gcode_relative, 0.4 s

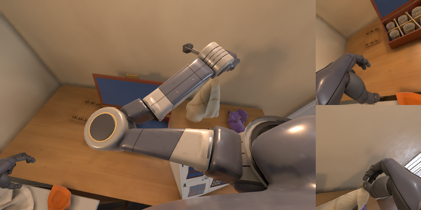R 425 -396 1224, 22 -31 -92, 42 -82 38, 0, tips 17 44 122, 24 59 125, 6 56 124, -10 43 56, -22 41 51. L 346 452 1002, 0 0 -100, -98 20 0, 72, tips 15 -3 124, 24 -90 126, 7 -91 125, -10 -40 66, -21 -39 59. Base. Head -19 53. Camera 103 -22 1552, 57 -20 -80, -32 -95 0

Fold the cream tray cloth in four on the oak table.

T1 G91 G1 X-3.6 Y10.5 Z39.0 A-2.8 B1.2 C7.3 S0.0
T2 G91 G1 X0.0 Y0.0 Z0.0 A0.0 B0.0 C0.0 S72.4
